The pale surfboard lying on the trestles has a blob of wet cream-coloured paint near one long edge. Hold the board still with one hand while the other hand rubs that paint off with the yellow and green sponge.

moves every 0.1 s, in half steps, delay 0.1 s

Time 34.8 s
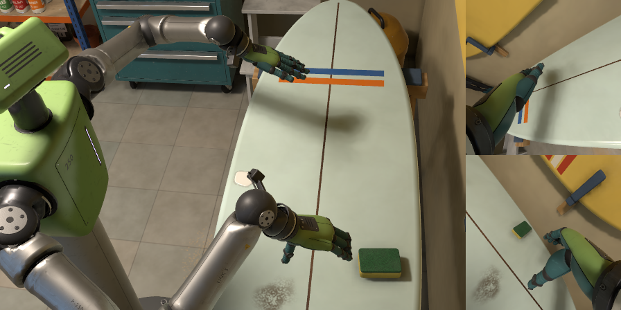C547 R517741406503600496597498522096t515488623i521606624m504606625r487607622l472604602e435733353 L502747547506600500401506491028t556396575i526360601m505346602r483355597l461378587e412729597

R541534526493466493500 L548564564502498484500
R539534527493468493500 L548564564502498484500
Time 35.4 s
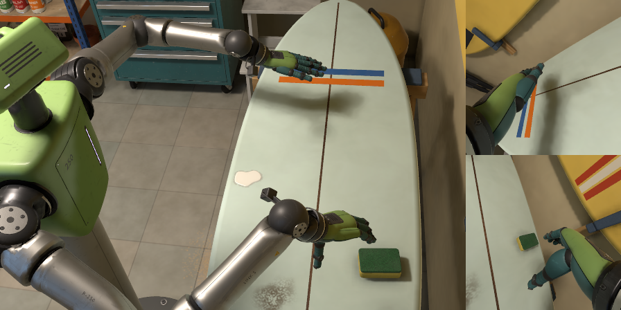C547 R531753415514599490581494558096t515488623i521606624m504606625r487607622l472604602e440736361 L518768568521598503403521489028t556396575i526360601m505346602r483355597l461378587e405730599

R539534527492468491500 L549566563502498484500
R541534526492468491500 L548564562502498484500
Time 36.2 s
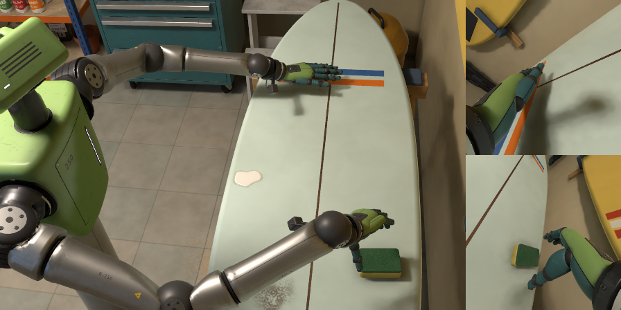C547 R549769426531594489542497591096t515488623i521606624m504606625r487607622l472604602e449736379 L536799592540592506409540487028t556396575i526360601m505346602r483355597l461378587e411749589

R516544509493472493500 L502544503501500497500
R507532503494482494500 L501528502
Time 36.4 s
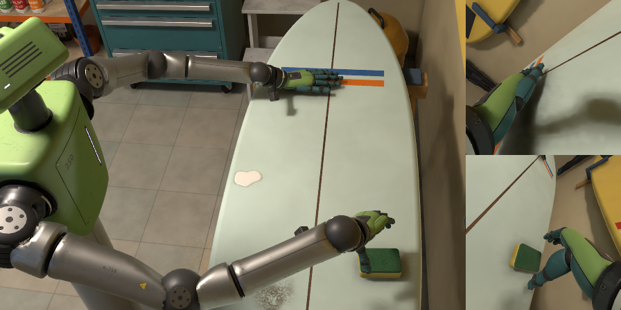C547 R552775428535593491530498595096t515488623i521606624m504606625r487607622l472604602e451735385 L537807593541591506410542486028t556396575i526360601m505346602r483355597l461378587e413753586

R502516499498490497500 L500518500
R500508500 Li500499498
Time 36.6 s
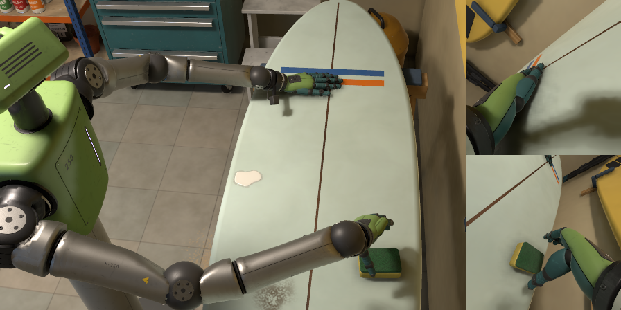C547 R553778429538592492522500597096t515488623i521606624m504606625r487607622l472604602e451735388 L537809594543590506411544487030t556396575i527357598m505346602r483355597l461378587e413754585

Ll499499498
Li500499498
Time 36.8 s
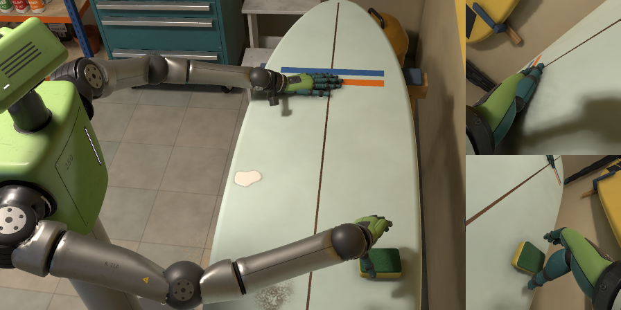C547 R553779429538592492521500598096t515488623i521606624m504606625r487607622l472604602e451735388 L537809594544590507411544487030t556396575i527357597m505346601r483355597l461378587e413755585

Ll499499498
R504522499t500506501i500494501m500494500r500494500l500496502 L499510498r499501501l499499497
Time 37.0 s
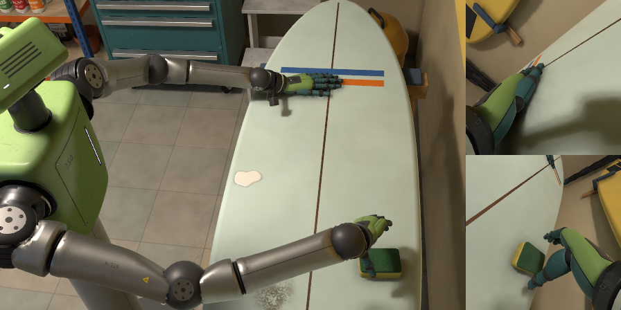C547 R553779429538592492521500598096t515488623i521606624m504606625r487607622l472604602e451735388 L537809594544589507411545487030t556396575i527356597m505346601r483355597l461378587e413755585

R507554500t500511501i500489501m500488500r500488500l500491504 L499512498l499499497
R507560500497502499500t500512501i500488501m500488500r500488500 L499514498i500500499m499501500l499498496
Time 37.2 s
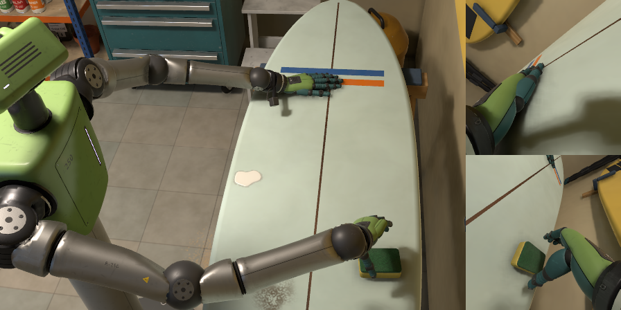C547 R553783429538592492521500598095t515492624i521601625m504603625r488603622l472602604e452736391 L537809594544589507411545487030t556396575i527356597m505346601r482355597l460378587e413755585

R504540502t500513500i500488500m500488500r500488500l500496502 L497518499t499500500i501499497l499498496
R503522501500500500500t500512500i500489500m500488500r500488500l501495503 L497520499i501499496l499499496
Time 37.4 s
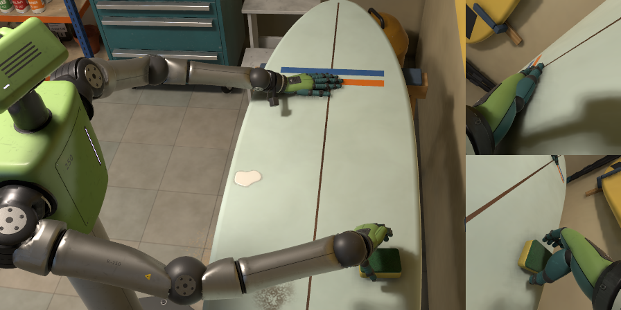C547 R554789429538592491521501598079t515500624i521593626m504594625r488594622l472596606e452738393 L537809594545589507412545487030t556396574i527356597m504346601r482355597l460378586e413756585

Rt500512500i500489500m500488500r500488500l501490503 L497522499i501499496l499499496
Rt500512500i500489500m500488500r500488500l500485502 Li501498495
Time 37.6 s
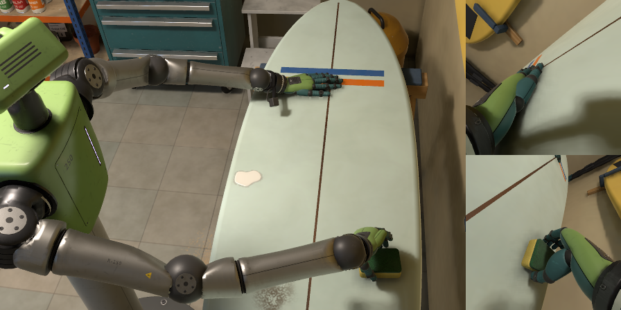C547 R554791429538592491521500598067t515506624i521587626m504588625r488588622l472595607e452738394 L538810594545589507412545487030t555396574i527355595m504346600r482354596l460377585e413755585

R500500500t500511500i500489500m500488500r500488500l500485501 L496522498t500500501i500500499m500501501l500500499
Rt499500500i500495500m500495500r500495500l500490500 Li499503505m500501501r500503503l501500501
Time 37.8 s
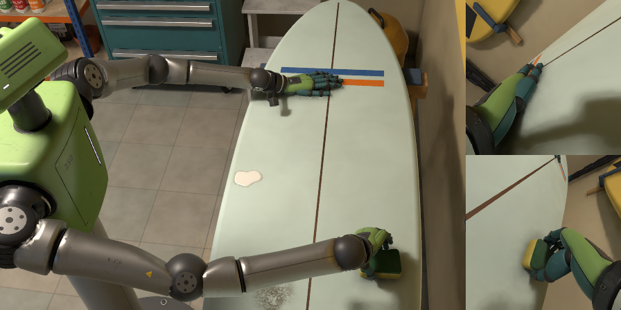C547 R554791429538592492521500598057t515510625i521582626m504582626r487582622l473585609e452737394 L538810594544589506412545487030t554395573i528355592m504345599r482354596l459377583e413755585

Rt500497500i500494500m500494500r500495500 Lt501501501i499504507m500503503l501501503
Rt500510499i500494499m500497499r500495500l500496500 Lt501501502i500501502m500503504r500504504
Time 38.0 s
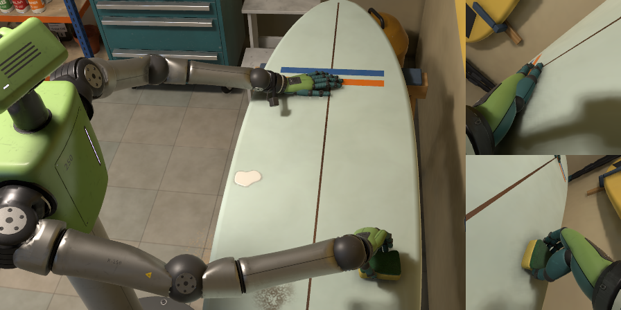C547 R554790428538592491521500598054t515509625i521578626m504578626r487577622l473576609e452738393 L537810594544589506412545487030t555395573i527355594m504345599r482354595l460377583e413755585

Rt502532495i500485497m500492498l500498500 Li500501502m500503504r500503504
R501494502t504548487i499478494m500488496 L497522499i499502502m500503504r500503504
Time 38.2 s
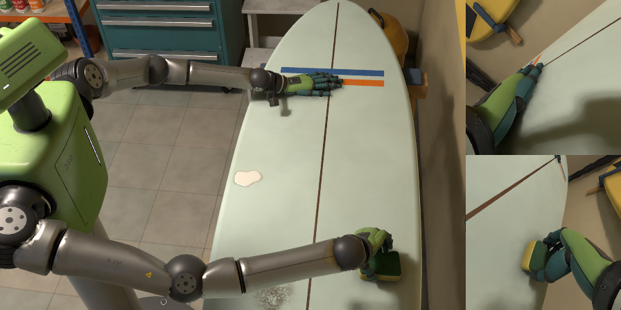C547 R554790429538592491521500598053t515508625i521576626m504576626r487575622l473575609e452738393 L538810594545589506412545487030t555395573i527355595m504345600r482354596l460377584e413755585

R501482502t504547484i499475493m500485496r500494499l500496500 Lt501502502l500501501
R495464511t502534486i499478493m501486496r500491499l500493500 Lt500501502i499502503r501504504
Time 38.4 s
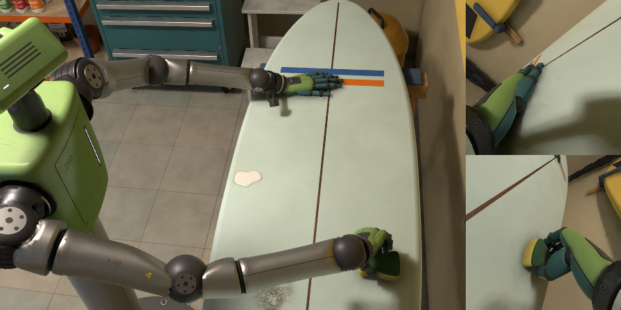C547 R554790429538592491521500598031t517525623i521570625m504572625r487573622l473574609e452738393 L538810594545589506412545487030t556396574i527355595m504346600r482354596l460377585e413756584

R485448524t500520493i500482496m501489498r500490500l500491500 Li499502503m500503504l500501502
R467454544500496500500t499511496i501486497m500492499r500491500l500493500e490506463 Lm500504505r500504504
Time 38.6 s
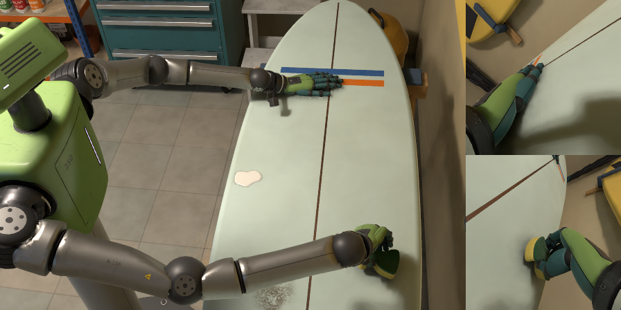C547 R553786429538592491521500598017t519535621i520567624m504568624r487569622l473570609e451737391 L538810594545589506412545487030t556396574i527356595m504346601r482355597l460378585e413755585

R449474568500490500500t498505499i501489498m500494500r500493500l500494500 Lt500501502l500500501
R438492580500488500500t497504500i500491499r501493499l500495500 Lt501501502i499502503r500504505
